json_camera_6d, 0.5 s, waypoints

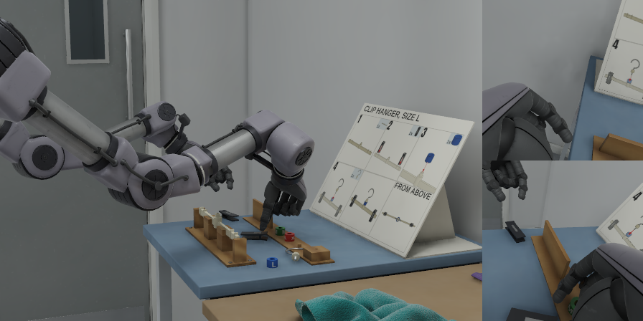R 56 132 1577, -33 91 24, 34 -12 93, 16, tips 15 25 125, 22 68 126, 5 44 74, -11 40 66, -27 37 59. L -48 62 1777, 45 81 -38, -64 -1 -77, 15, tips 15 -26 124, 22 -68 125, 5 -44 75, -11 -40 66, -27 -38 60. Base. Camera 1263, 0 -98 -17
{"right": {"position": [0.056, 0.132, 1.577], "rotation": [-0.878, -0.392, 0.274, 0.345, -0.121, 0.931], "gripper": 0.016, "thumb": [0.015, 0.025, 0.125], "index": [0.022, 0.068, 0.126], "middle": [0.005, 0.044, 0.074], "ring": [-0.011, 0.040, 0.066], "little": [-0.027, 0.037, 0.059]}, "left": {"position": [-0.048, 0.062, 1.777], "rotation": [0.627, -0.591, -0.507, -0.635, -0.011, -0.772], "gripper": 0.015, "thumb": [0.015, -0.026, 0.124], "index": [0.022, -0.068, 0.125], "middle": [0.005, -0.044, 0.075], "ring": [-0.011, -0.040, 0.066], "little": [-0.027, -0.038, 0.060]}, "base": [0.000, 0.000, 0.000]}

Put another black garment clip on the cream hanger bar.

{"right": {"position": [0.056, 0.135, 1.578], "rotation": [-0.872, -0.394, 0.289, 0.361, -0.120, 0.925], "gripper": 0.016, "thumb": [0.015, 0.025, 0.125], "index": [0.023, 0.068, 0.126], "middle": [0.005, 0.044, 0.074], "ring": [-0.011, 0.040, 0.066], "little": [-0.027, 0.038, 0.059]}, "left": {"position": [-0.051, 0.097, 1.778], "rotation": [0.621, -0.601, -0.504, -0.637, -0.011, -0.771], "gripper": 0.016, "thumb": [0.015, -0.025, 0.124], "index": [0.022, -0.068, 0.125], "middle": [0.005, -0.044, 0.075], "ring": [-0.011, -0.040, 0.066], "little": [-0.027, -0.037, 0.060]}, "base": [0.000, 0.000, 0.000]}
